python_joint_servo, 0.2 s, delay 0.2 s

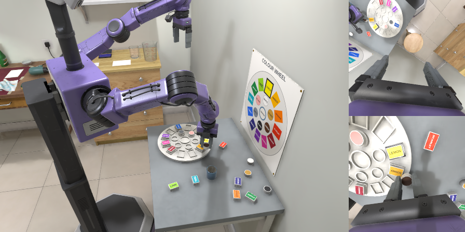R joints 125 41 20 101 102 51 -23, 491 -319 70, 0 0 -100, 67 -74 0, 29. L joints 123 -12 61 19 9 -142 86, 587 22 468, 0 0 -100, 0 100 0, 94. Torso joints 838. Base. Camera -88 -954 864, 43 69 -59, 84 -55 -3
right.servo_j([2.174, 0.709, 0.347, 1.759, 1.779, 0.893, -0.400])
right.gripper.move(0.029)
left.servo_j([2.147, -0.208, 1.072, 0.339, 0.152, -2.470, 1.497])
left.gripper.move(0.094)
torso.move(0.838)
base.move(0.000, 0.000, 0.000)

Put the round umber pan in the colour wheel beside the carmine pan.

right.servo_j([2.228, 0.567, 0.368, 2.040, 1.668, 0.772, 0.041])
right.gripper.move(0.026)
left.servo_j([2.145, -0.211, 1.072, 0.332, 0.152, -2.473, 1.497])
